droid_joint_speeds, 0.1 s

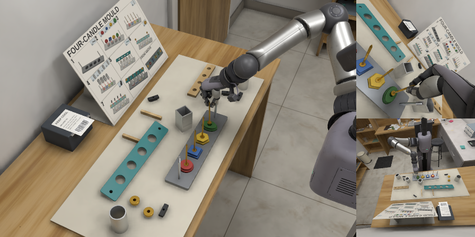R joints 137 52 46 123 -106 -57 74, 486 -134 128, 0 0 -100, 100 -1 0, 0, tips 13 30 105, 14 44 106, 6 37 60, -8 34 53. Torso joints 684. Base. Camera 162 777 1063, 30 -63 -72, -90 -43 0

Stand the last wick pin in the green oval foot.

[-0.04, 0.00, -0.03, 0.01, -0.08, 0.04, 0.05, 1.00, 0.000, 0.000, 0.000, 0.000, 0.000, 0.000, 0.000, 0.000, 0.000, 0.000, 0.000, 0.000, 0.000, 0.000, 0.000, 0.00]
